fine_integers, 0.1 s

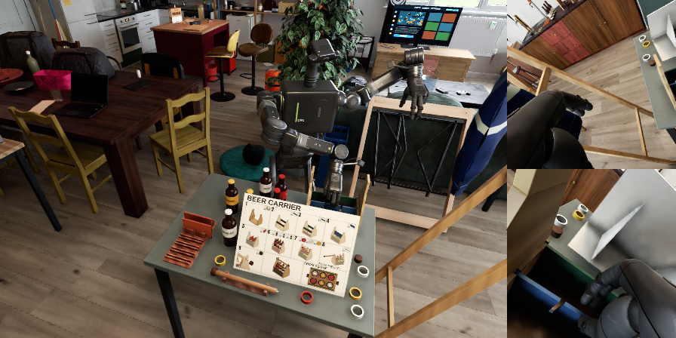R 515 47 103, 10 -2 -100, 95 -30 10, 12, tips 15 33 124, 24 61 125, 7 60 125, -10 39 63, -22 40 56. L 338 357 459, 0 0 -100, -100 0 0, 96, tips 15 12 123, 24 -105 124, 6 -106 125, -10 -40 66, -21 -39 60. Base. Camera 1476 -379 993, -81 5 -59, 6 100 1
51539,4656,10329,24783,18105,1053,1208,1517,3341,12409,2361,6052,12540,690,6048,12520,-1006,3918,6340,-2191,3978,5629,33799,35686,45922,22227,-22200,2,9600,1507,1228,12299,2391,-10538,12435,609,-10616,12531,-966,-4042,6639,-2135,-3878,5999,0,0,0

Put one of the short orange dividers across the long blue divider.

52935,2834,14441,24769,17948,777,1204,1524,3307,12410,2353,6029,12536,590,6048,12520,-1006,3918,6540,-2191,3978,5829,33781,35665,45933,22237,-22209,-4,9600,1501,1197,12309,2311,-10565,12424,614,-10617,12530,-964,-4061,6632,-2144,-3946,5940,19,-10,0
